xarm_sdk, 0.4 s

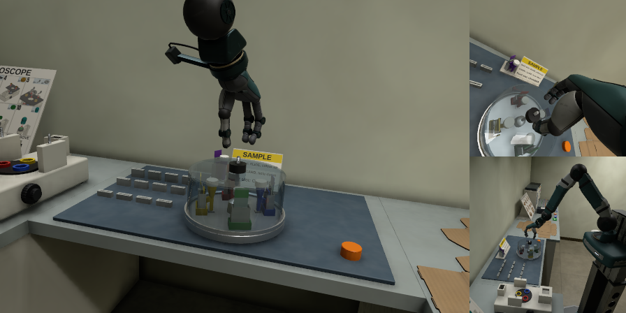R 443 -352 179, 0 0 -100, 71 -70 0, 50, tips 15 14 124, 21 80 125, 4 80 125. Base. Camera -186 -270 313, 96 -12 -26, -10 -99 7
arm.set_servo_cartesian([442.6, -351.7, 178.5, -179.9, -0.3, 45.4])
arm.set_gripper_position(445)
arm.move_thumb(15.0, 14.3, 123.7)
arm.move_index(21.0, 79.7, 125.2)
arm.move_middle(4.4, 79.5, 124.8)
base.move(0.0, 0.0, 0.0)

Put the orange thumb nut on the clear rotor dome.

arm.set_servo_cartesian([442.9, -351.9, 182.6, -179.8, -0.3, 45.4])
arm.set_gripper_position(457)
arm.move_thumb(15.0, 11.3, 124.7)
arm.move_index(20.0, 83.7, 126.2)
arm.move_middle(4.4, 74.5, 123.8)
base.move(-0.1, 0.0, 0.0)
